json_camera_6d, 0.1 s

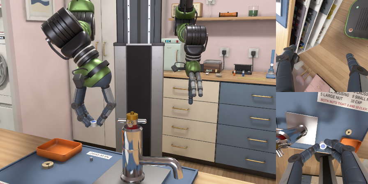R -109 69 681, 0 97 22, -98 -4 17, 11, tips 0 -14 145, 12 14 147, -12 13 147. L 214 20 1039, -2 97 -23, 3 23 97, 126, tips 0 75 145, 12 -74 147, -12 -74 147. Base. Camera 375, 0 -97 -22
{"right": {"position": [-0.109, 0.069, 0.681], "rotation": [-0.176, 0.220, -0.959, -0.984, -0.038, 0.172], "gripper": 0.011, "thumb": [0.000, -0.014, 0.145], "index": [0.012, 0.014, 0.147], "middle": [-0.012, 0.013, 0.147]}, "left": {"position": [0.214, 0.020, 1.039], "rotation": [-0.999, -0.008, 0.033, 0.030, 0.226, 0.974], "gripper": 0.126, "thumb": [0.000, 0.075, 0.145], "index": [0.012, -0.074, 0.147], "middle": [-0.012, -0.074, 0.147]}, "base": [0.000, 0.000, 0.000]}

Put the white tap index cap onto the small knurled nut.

{"right": {"position": [-0.067, 0.022, 0.651], "rotation": [-0.176, 0.225, -0.958, -0.984, -0.039, 0.171], "gripper": 0.000, "thumb": [0.000, -0.007, 0.143], "index": [0.012, 0.009, 0.145], "middle": [-0.012, 0.008, 0.145]}, "left": {"position": [0.214, 0.020, 1.039], "rotation": [-0.999, -0.008, 0.033, 0.030, 0.227, 0.973], "gripper": 0.126, "thumb": [0.000, 0.075, 0.145], "index": [0.012, -0.074, 0.147], "middle": [-0.012, -0.074, 0.147]}, "base": [0.000, 0.000, 0.000]}
